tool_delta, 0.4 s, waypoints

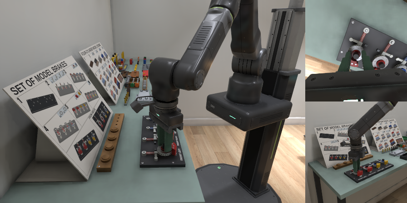R 36 355 514, 0 100 0, -49 0 87, 27. Base. Camera 405, 0 38 92, 100 0 0

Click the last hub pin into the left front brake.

R500500494500500500523 B500500500
